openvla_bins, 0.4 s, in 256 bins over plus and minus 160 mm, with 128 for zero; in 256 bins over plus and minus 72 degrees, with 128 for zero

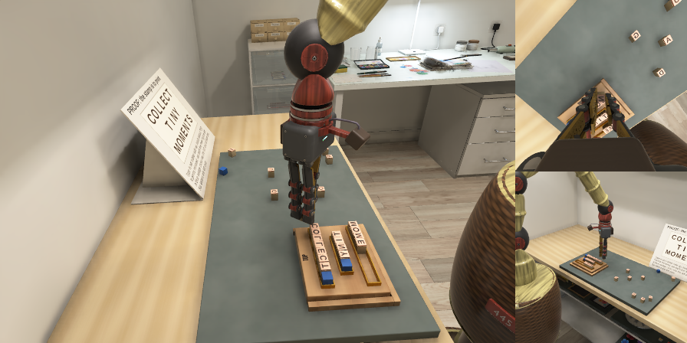R 90 68 587, 4 85 53, 59 -45 67, 15. Camera 472, -5 -85 -53

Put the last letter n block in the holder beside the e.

172 149 89 136 184 152 0
